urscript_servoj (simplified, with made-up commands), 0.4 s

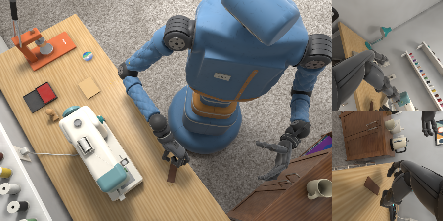R joints 16 44 -27 121 42 -48 -47, 497 -194 69, 63 -7 -77, 22 97 9, 26, tips 17 17 109, 27 75 109, 6 43 75, -13 41 66. L joints 2 20 -7 134 52 -33 76, 467 113 293, 26 -95 17, -97 -25 7, 96, tips 17 13 122, 29 -106 124, 6 -107 125, -18 -107 121. Torso joints 326. Camera 645 -211 1180, -33 -5 -94, -15 99 0
right: servoj([0.2793, 0.7637, -0.4782, 2.1186, 0.7390, -0.8309, -0.8202])
right: rq_move(187)
right: set_thumb([0.017, 0.017, 0.109])
right: set_index([0.027, 0.075, 0.109])
right: set_middle([0.006, 0.043, 0.075])
right: set_ring([-0.013, 0.041, 0.066])
left: servoj([0.0418, 0.3510, -0.1162, 2.3440, 0.9112, -0.5695, 1.3270])
left: rq_move(0)
left: set_thumb([0.017, 0.013, 0.122])
left: set_index([0.029, -0.106, 0.124])
left: set_middle([0.006, -0.107, 0.125])
left: set_ring([-0.018, -0.107, 0.121])
set_torso([0.326])

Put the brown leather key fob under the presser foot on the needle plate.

right: servoj([0.2644, 0.8069, -0.4823, 2.1270, 0.8295, -0.7899, -0.8582])
right: rq_move(180)
right: set_thumb([0.017, 0.016, 0.108])
right: set_index([0.026, 0.077, 0.108])
right: set_middle([0.006, 0.044, 0.075])
right: set_ring([-0.013, 0.041, 0.067])
left: servoj([0.0418, 0.3499, -0.1162, 2.3443, 0.9096, -0.5704, 1.3276])
